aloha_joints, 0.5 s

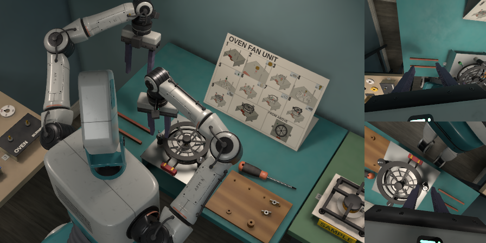R joints 115 -2 -83 87 115 -97 -122, 337 85 1010, 0 0 -100, -56 83 0, 39. L joints 129 46 -112 76 -54 113 -124, 438 309 1057, -24 -11 -97, 42 -91 0, 70. Torso joints 268. Base. Camera -348 -733 2419, 43 45 -79, 73 -69 1
[2.243, 0.810, -1.946, 1.320, -0.942, 1.965, -2.164, 0.55, 2.006, -0.034, -1.450, 1.520, 2.002, -1.692, -2.132, 0.31, 0.268, 0.000, 0.000, 0.000]

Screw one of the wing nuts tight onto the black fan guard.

[2.243, 0.810, -1.946, 1.320, -0.942, 1.965, -2.164, 0.55, 2.006, -0.033, -1.450, 1.522, 2.003, -1.692, -2.132, 0.02, 0.268, 0.000, 0.000, 0.000]
